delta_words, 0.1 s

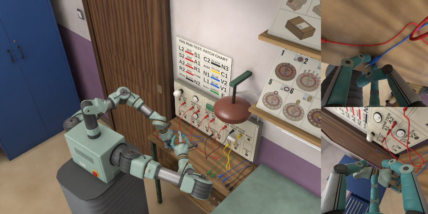R 19 1336 1368, -8 -14 99, -1 99 14, 40, tips 0 -28 146, 24 14 147, -25 14 147. L -38 1533 1483, 26 96 5, 95 -27 14, 28, tips 0 -28 103, 17 -9 146, -17 -9 146. Base. Camera 1551, -4 63 78, 100 7 0

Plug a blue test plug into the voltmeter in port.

R right 0 open 1t500499500i500500500m500500500 L down 3 tipaway 0 open 1t500500499i501499500m499500500 B500500500
